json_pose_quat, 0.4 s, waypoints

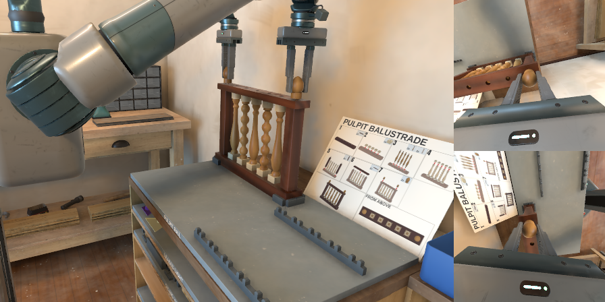R 716 -88 373, 0 1 -100, -95 30 0, 36. L 716 312 371, 0 0 -100, 8 100 0, 36. Base. Camera 33 -869 497, 48 82 -30, 87 -50 3
{"right": {"position": [0.716, -0.088, 0.373], "rotation": [0.002, -0.592, 0.806, 0.003], "gripper": 0.036}, "left": {"position": [0.716, 0.312, 0.371], "rotation": [0.002, 0.042, 0.999, 0.001], "gripper": 0.036}, "base": [0.000, 0.000, 0.000]}

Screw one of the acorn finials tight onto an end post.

{"right": {"position": [0.717, -0.088, 0.371], "rotation": [0.001, -0.592, 0.806, 0.003], "gripper": 0.047}, "left": {"position": [0.716, 0.312, 0.370], "rotation": [0.001, 0.042, 0.999, 0.000], "gripper": 0.047}}
